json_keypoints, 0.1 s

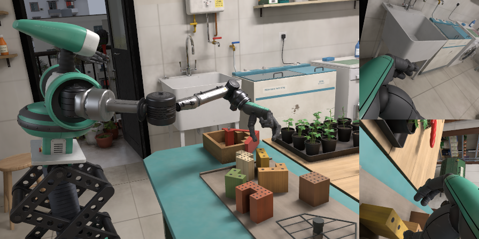R 659 -454 906, -29 -57 -77, 89 -45 -1, 50, tips 15 14 125, 24 79 125, 7 79 126, -10 40 66, -21 39 60. L 323 485 1175, 76 -47 -45, -50 -87 7, 96, tips 15 12 123, 21 -106 124, 4 -106 125, -13 -107 122, -28 -104 102. Base. Camera -53 -1352 1324, 38 88 -28, 90 -42 -8
{"right": {"points": [694.8, -385.6, 998.4, 628.2, -438.1, 906.6, 690.7, -469.8, 906.1], "thumb": [15.0, 14.4, 124.6], "index": [23.5, 79.4, 125.5], "middle": [6.6, 79.5, 125.6], "ring": [-9.6, 40.2, 65.9], "little": [-21.2, 38.6, 59.6]}, "left": {"points": [231.4, 541.8, 1228.9, 293.9, 435.0, 1179.3, 351.4, 535.5, 1171.2], "thumb": [15.0, 12.0, 123.1], "index": [21.1, -105.6, 124.2], "middle": [4.0, -106.2, 125.3], "ring": [-12.6, -106.9, 121.5], "little": [-28.1, -104.4, 102.2]}, "base": [0.0, 0.0, 0.000]}

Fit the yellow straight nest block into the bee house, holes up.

{"right": {"points": [687.8, -384.8, 995.5, 620.7, -444.9, 909.9, 678.5, -474.2, 909.7], "thumb": [15.0, 18.4, 124.6], "index": [23.5, 77.4, 125.5], "middle": [6.6, 77.5, 125.6], "ring": [-10.0, 39.6, 66.5], "little": [-21.0, 38.5, 59.6]}, "left": {"points": [231.6, 541.8, 1228.6, 294.0, 435.0, 1179.0, 351.6, 535.5, 1170.9]}, "base": [0.2, 0.0, 0.000]}
